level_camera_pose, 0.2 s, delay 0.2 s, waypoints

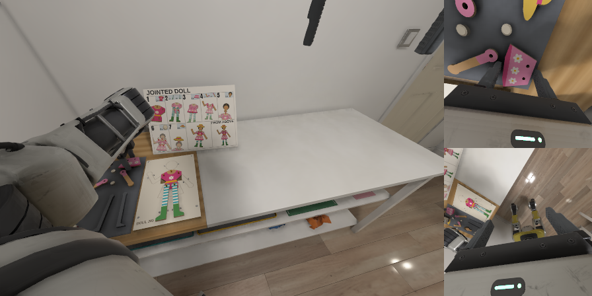R 174 24 235, 0 100 0, 87 0 -49, 110. L -411 505 494, 0 100 0, -21 0 98, 68. Base. Head 29 41. Camera 1309, 0 65 76, 100 0 0
R543506309500600500587500451110 L397626374500600500479500598068 B500500500 E500500

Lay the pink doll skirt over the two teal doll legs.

L397626373500600500479500598044 E498498
